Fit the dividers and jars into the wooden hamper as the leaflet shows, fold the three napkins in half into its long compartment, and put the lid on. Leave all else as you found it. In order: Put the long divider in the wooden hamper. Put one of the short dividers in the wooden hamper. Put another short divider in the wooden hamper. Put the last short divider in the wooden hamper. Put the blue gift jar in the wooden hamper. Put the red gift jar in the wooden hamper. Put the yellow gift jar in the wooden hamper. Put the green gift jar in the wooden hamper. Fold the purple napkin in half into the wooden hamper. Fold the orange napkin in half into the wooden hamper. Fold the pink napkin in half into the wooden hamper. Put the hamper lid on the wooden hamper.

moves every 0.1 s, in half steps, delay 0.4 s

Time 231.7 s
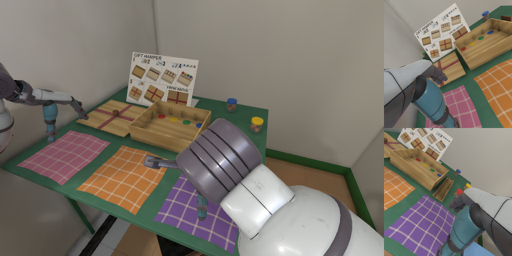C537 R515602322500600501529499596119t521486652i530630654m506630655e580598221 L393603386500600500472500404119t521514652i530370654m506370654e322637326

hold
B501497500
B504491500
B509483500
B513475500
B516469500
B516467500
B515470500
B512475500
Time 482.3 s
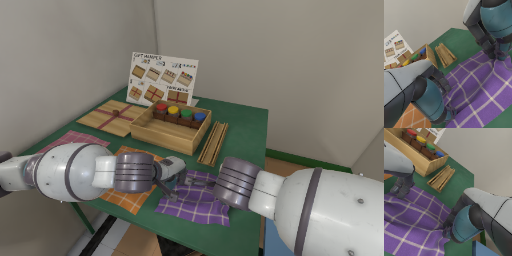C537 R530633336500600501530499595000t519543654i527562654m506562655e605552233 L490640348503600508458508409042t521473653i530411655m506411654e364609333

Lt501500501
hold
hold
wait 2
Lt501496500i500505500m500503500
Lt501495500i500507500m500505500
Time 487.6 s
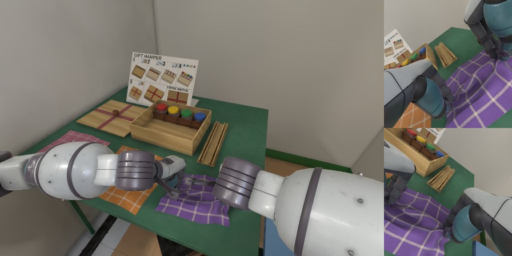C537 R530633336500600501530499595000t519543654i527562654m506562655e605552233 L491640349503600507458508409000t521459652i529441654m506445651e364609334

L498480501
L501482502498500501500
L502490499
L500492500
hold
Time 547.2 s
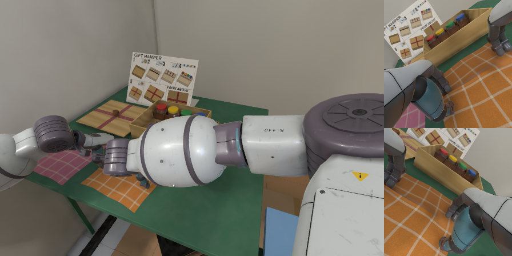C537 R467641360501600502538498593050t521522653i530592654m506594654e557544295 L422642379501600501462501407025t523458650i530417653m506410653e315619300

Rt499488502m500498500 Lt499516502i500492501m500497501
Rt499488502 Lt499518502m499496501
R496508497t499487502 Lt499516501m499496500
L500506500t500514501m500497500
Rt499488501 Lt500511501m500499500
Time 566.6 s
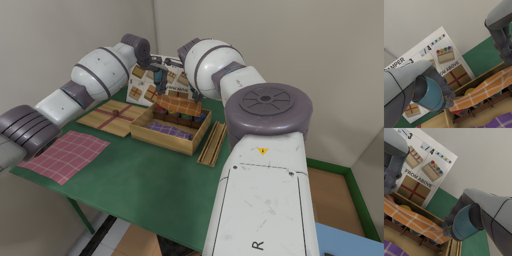C537 R509604443500600499537501593000t519547654i529562655m507563655e532547308 L465605460499600499463499407000t521451654i533437655m506439654e397580345

R488538475495500503500e514504497 L490538474494500501500
R489534476495500503500 L489534476494500501500
R492524482 L492526482
R498518488497500502500 L496516489
R498512492 L496510493498500501500
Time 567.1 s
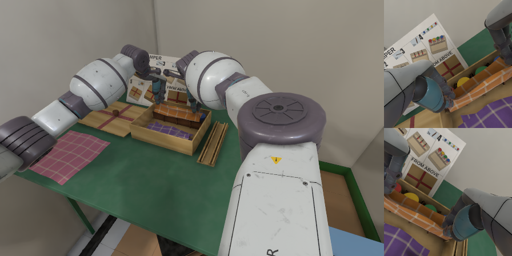C537 R507614437498600495537506593000t519547654i529562655m507563655e537550306 L463615454498600495463494407000t521451654i533437655m506439654e391588343

hold
hold
L500500500
hold
hold
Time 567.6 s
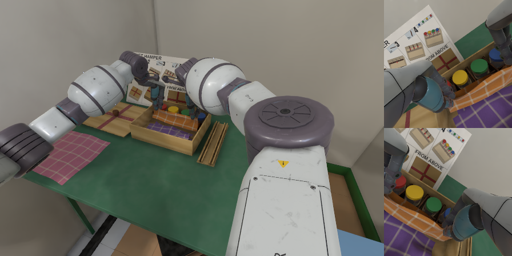C537 R505619433496600492537509592000t519547654i529562655m507563655e539551305 L461620451497600492463492408000t521451654i533437655m506439654e387593342

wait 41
R499502498 L499502498
R497504495 L497504495
R496508489 L497508490498500501500
R494512485497500499500 L494512485
R493518479 L491518480498500501500
R489522476497500502500 L488522475497500502500
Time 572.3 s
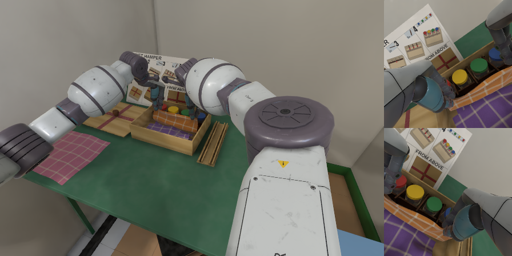C537 R505620433496600492537509592000t519547654i529562655m507563655e540551305 L461620450497600492463491408000t521451654i533437655m506439654e387593342

R489524472497500502500 L489524472
R489522472497500502500 L489522472496500500500
R489524472 L487524473
R489524472497500502500 L489524472497500502500
R489524472 L489524472
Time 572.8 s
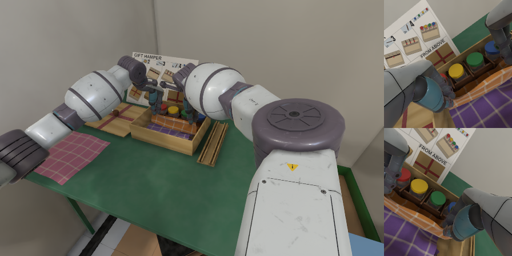C537 R503624428496599490537510592000t519547654i529562655m507563655e542551304 L459624445496599490463489408000t521451654i533437655m506439654e383597341

R489522472 L489524472
R488520475498500501500 L488520475497500499500
R489518476 L489520476e477512492
R491516480 L491516480
R494514485498500501500 L493514483498500501500
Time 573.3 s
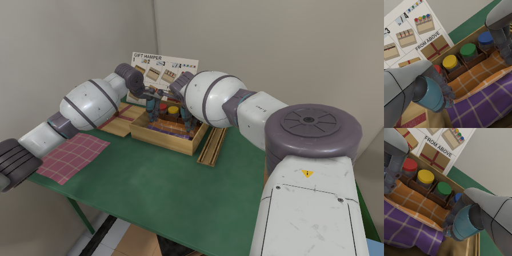C537 R500629421495599488537513592000t519548654i529562655m507563655e547552302 L456630438495599489463488408000t521451654i533437655m506439654e377603338

R496510489 L496510489
R499504494 L497506495
R498502497
hold
hold
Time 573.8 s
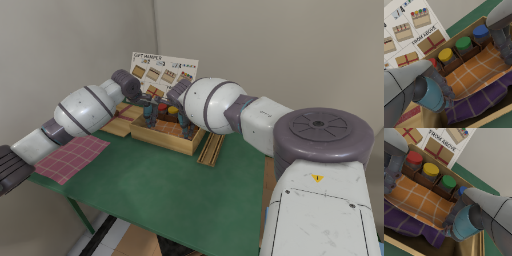C537 R498634415495599487537514592000t519548654i529562655m507563655e550553300 L454634433495599488463487408000t521451654i533437655m506439654e371607336

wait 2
Rt505525490i500486494m499494496 Lt503476490i496515493m500504497
Rt504508496i501503500m499505499 Lt501493496i497500498m500493499
Rt503492499i501514500m499516501 Lt501509499i498492498m500484501
Rt503488500i501517500m500516501 Lt501514500i499484500m500487500
Rt502485501i501516499m500512500 Lt502516501i499483500m500486501
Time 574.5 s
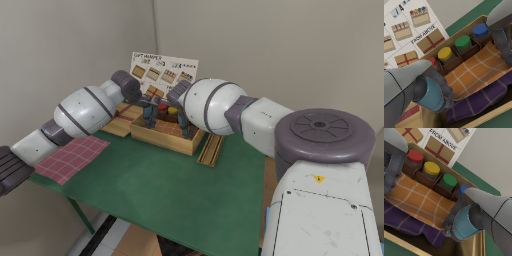C537 R498634415495599487537514592000t519548654i529562655m507563655e550553300 L454634433495599487463486408000t521451654i533437655m506439654e371607335

Rt500493501i500508500 Lt500508501i499490501m500493501
Rt500498500i500502500m500501500 Lt500502500i499498500
Li500501500
R500496500i500499500 L500496500
R500492500 L499492498
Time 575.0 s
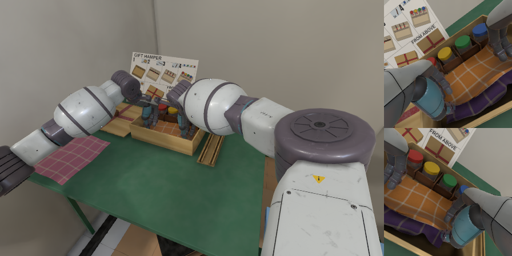C537 R498634415495599487537514592024t522536653i530580654m506580654e550553300 L454634433495599487463486408024t522464653i530419654m506421654e371607335

R499482498502500499500 L499482498502500499500m500501500
R498472497503500498500 L498474497
R496460493505500497500 L496460493503500498500
R493452488505500497500 L492452486505500497500
R485448478505500497500 L484448479508500498500
R477446472507500496500 L475448473508500498500
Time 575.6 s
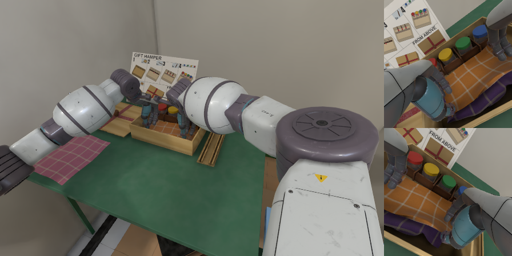C537 R498632415495599488537513592024t522536653i530581654m506580655e551552300 L454632432495599488463487408025t522465653i530419655m506420655e371607336

R472450467507500496500 L471450468507500496500
R473452469508500498500 L471454468505500497500
R478462473 L475462473505500497500
R484470479503500498500 L481470479e468492495
R487482485e498480497 L488480486502500499500
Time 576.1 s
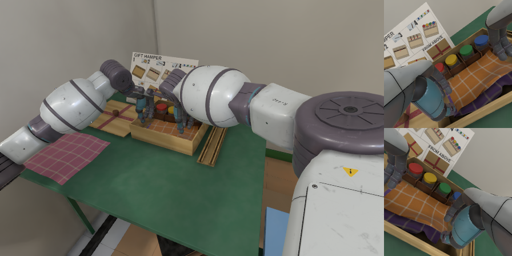C537 R494620410498600494537506593024t522536653i530580654m506580655e554545297 L450620428497600494463493407025t522465653i530419655m506420655e365606335

R492488491502500499500e500480496 L491488492
R495492496e499488498 L497494495
Re500498500 L497496499500500500500
hold
R500502500
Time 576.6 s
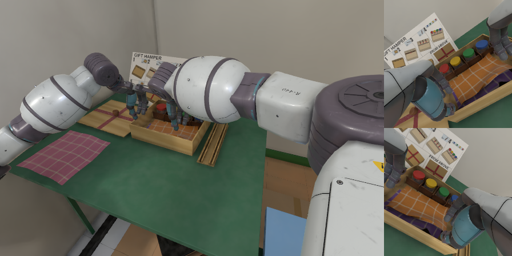C537 R490612404499600498537502593024t522536653i530580654m506580655e556538294 L445612422499600498463498407025t522465653i530419655m506420655e356605333

hold
R499500498t500497500i500503500m500503500 L499500498t500503500i500497500m500497500
R496500493t500494500i500506500m500506500 L495500491t500506500i500494500m500493500
R491500484t500491500i500509500m500509500 L491500484t500509500i500491500m500490500
R483500470m500507500 L482502471
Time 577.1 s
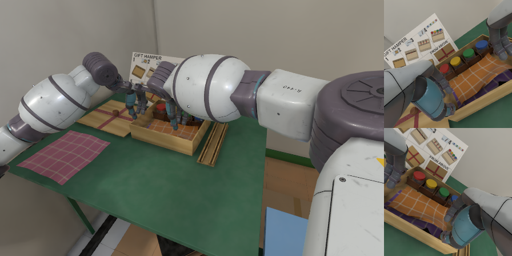C537 R490611404499600498537502593024t522536653i530580654m506580655e556537294 L445611422499600498463498407025t522465653i530419655m506420655e355605333

R474502457502500499500 L474502457
R465502442t500498500 L462502441502500499500
R458502430 L456500431
R455502424 L453502425
R457504428 L455502429
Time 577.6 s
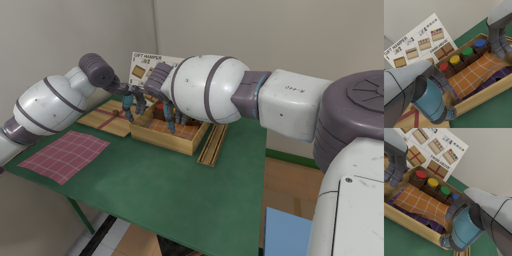C537 R487611400499600498537502593042t521527653i530590654m506589655e557536293 L443612418499600498463498407043t521473653i530410655m506410655e352605331

R464504440499500498500e500484496 L463504438
R472504454 L472504454
R481502470 L481502470500500500500
R489502481 L487502482
hold
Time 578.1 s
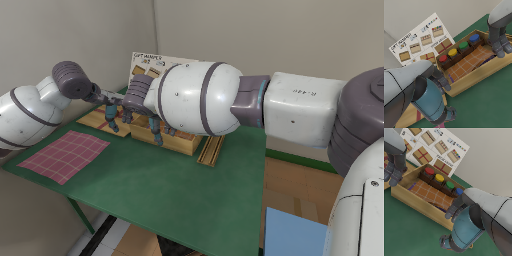C537 R477612383500600500537500593044t521526653i530590654m506590655e560534290 L432612401500600500463500407044t521474653i530410655m506409655e337609323

R499500498500500500500
hold
hold
hold
Le509512500
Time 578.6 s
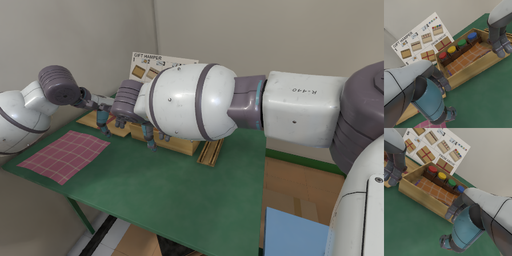C537 R474612377500600500537500593044t521526653i530590654m506590655e559532290 L429612395500600501463500407044t521474653i530410655m506409655e330610318

Le529538498
Le545560495
Le555566492
Le560564492
Le564560491
L500500500e569558491
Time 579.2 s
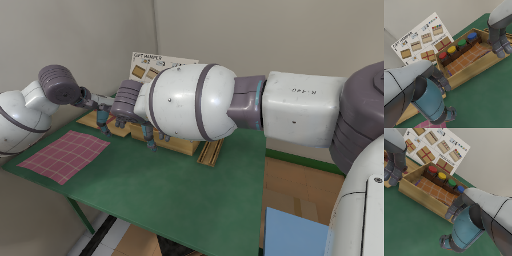C537 R474613377500600500537500593044t521526653i530590654m506590655e559532290 L429612395500600500463500407044t521474653i530410655m506409655e333613318

Le573556491
Le576552492
Le577548491
Le579544490
Le583540488
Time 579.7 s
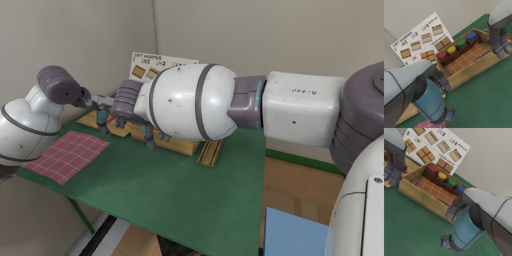C537 R474612377500600500537500593044t521526653i530590654m506590655e559532290 L429612395500600500463500407044t521474653i530410655m506409655e347629316

L500500500501500502500e584536487
L501498502e584530487
Le581524489
L502500499
Le524506498
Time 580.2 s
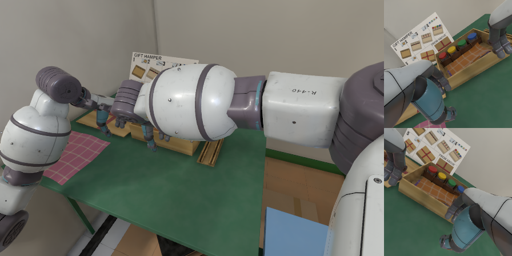C537 R474613377500600500537500593044t521526653i530590654m506590655e559532290 L429612395501600500463500407044t521474653i530410655m506409655e367641313

hold
hold
hold
hold
R496502500 L494502501
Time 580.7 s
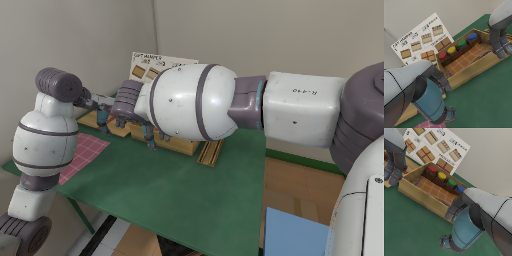C537 R474613377500600500537500593044t521526653i530590654m506590655e559532290 L429612395500600500463500407044t521474653i530410655m506409655e382646311

R489502501 L488502502
R477502504 L477502504
R464502505 L466504505
R448506506 L451506507
R438508508502500499500 L438508508502498499500
R427508509e442498535 L427508509
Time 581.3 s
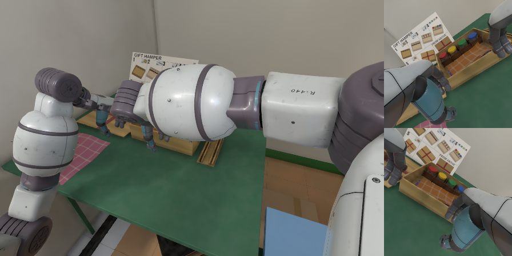C537 R473613377500600500537500593044t521526653i530590654m506590655e559532291 L428613395500600500463500407044t521474653i530410655m506409655e381646311

R423508509502500499500 L424510508502498499500
R421508510502500499500 L421508510502498499500
R421510510 L421508510
R423510509504500500500 L422508512500498500500
R423510509 L424508511502498499500
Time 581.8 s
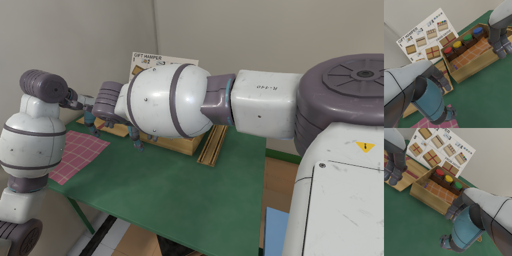C537 R460614378500600501537499593044t521526653i530590654m506590655e549533297 L415614396500600501464501407044t521474653i530410655m506409655e374647309

R423510509 L423510509
R421508510502500499500 L421510510502498499500e464502486
R421512510 L421510510e467502486
R421514510502500499500 L424516511500498500500
R424520511e436544525 L425522510501498502500
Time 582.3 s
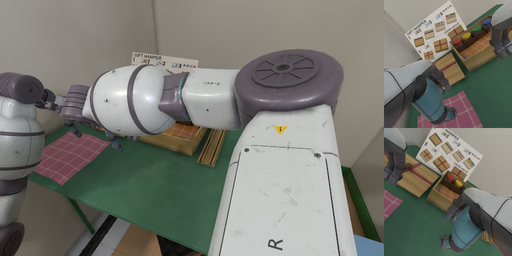C537 R441616380501600502538497593044t521526653i530590654m506590655e532535305 L395616399501600502465502406044t521474653i530410655m506409655e363648305

R425524510e445576524 L425526510
R429534508e447596523 L427532509
R431540509503500501500e446602519 L431538509
R433540508e445602513 L436536509
R439540507e445602508 L440538508
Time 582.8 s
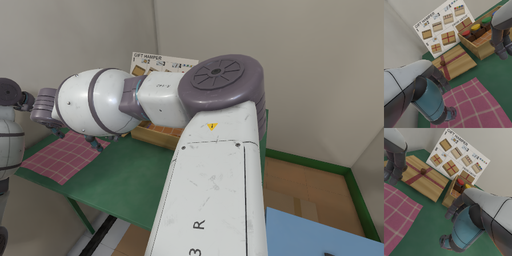C537 R421619383502600503538496593044t521526653i530590654m506590655e514540311 L376620401501600503466503406044t521474653i530410655m506409655e354648301

R448534506502500499500e451584502 L449534508502498499500
R457532506e459554500 L456532504
R465522504e463528500 L465522504
R474518503 L471516502
R482512501 L481512504
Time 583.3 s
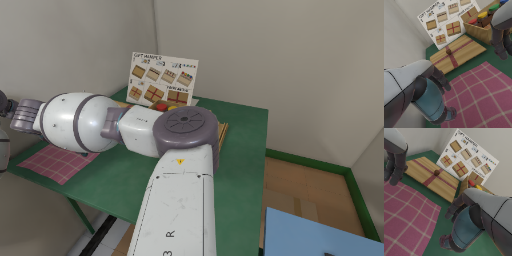C537 R404628385502600503538496593044t521526653i530590654m506590655e501564315 L359628403501600503466503406044t521474653i530410655m506409655e346649295

R489510501 L489510501
hold
hold
L500498500
hold
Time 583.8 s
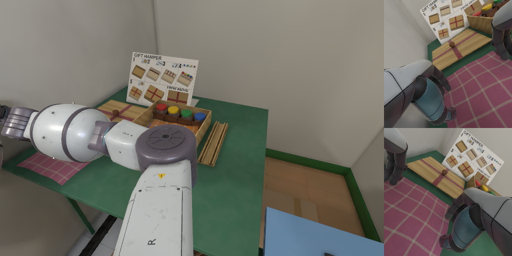C537 R396634385502600504538496592044t521526653i530590654m506590655e492572315 L350634404501600503467504406044t521474653i530410655m506409655e343651291

hold
R500502500 L498504501
R500506500502500499500 L497508499
R500512500 L499514498502500499500
R497516499 L499516498
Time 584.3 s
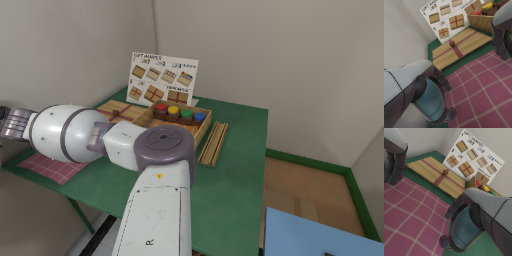C537 R395634385502600504538495592044t521526653i530590654m506590655e491572315 L350634404501600503467504406044t521474653i530410655m506409655e343651291

R500518500 L500518500
R500518500 L500516500
R500516500 L500516500
R500514500 L500514500
R500512500 L500512500
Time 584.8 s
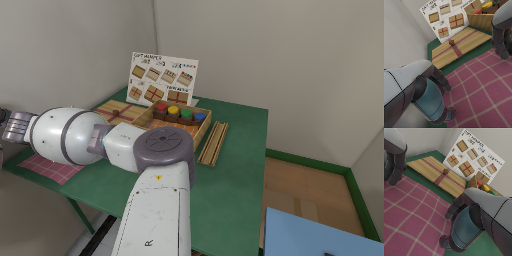C537 R395637385502600505538495592044t521526653i530590654m506590655e491573315 L349637404502600504467504406044t521474653i530410655m506409655e344652290

R500510500 L500510500
R500508500 L500508500
R500506500 L500506500
L500504500
R500506500
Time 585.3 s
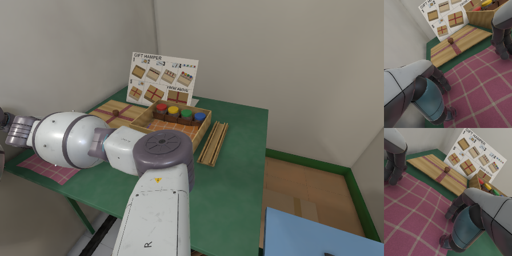C537 R395640385502600505538495592044t521526653i530590654m506590655e491575315 L350641404502600504467504406044t521474653i530410655m506409655e344653288

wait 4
L498504501
Rt500499501
R501506502 Lt500501501
Rt500498501
hold
Rt500498500 Lt499502500
R501508502500500500500 L499506503498500501500
R501508502498500501500 L499506503497500502500
